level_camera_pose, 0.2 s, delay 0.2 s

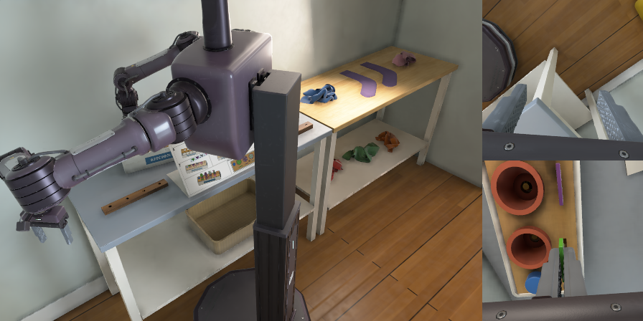R -469 854 1322, 0 100 0, 40 0 -92, 3. L -589 829 762, 0 100 0, -99 0 12, 75. Base. Camera 985, -2 59 81, 100 4 0
R383713581500600500540500408003 L353707440500600500401500512075 B500500500

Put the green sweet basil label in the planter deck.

R383714580500600500540500408000 L353707441500600500401500512075
